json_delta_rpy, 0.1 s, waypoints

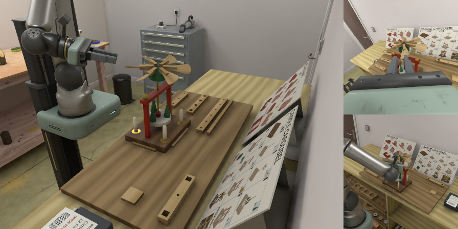R 368 -91 1155, 81 53 -26, 52 -85 -11, 18. Base. Camera 903 -687 1381, -42 77 -48, 88 48 -1

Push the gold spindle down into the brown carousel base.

{"arm": {"position": {"x": 0.0, "y": -0.1, "z": -28.2}, "rotation": {"roll": -0.3, "pitch": 0.2, "yaw": 0.2}}}
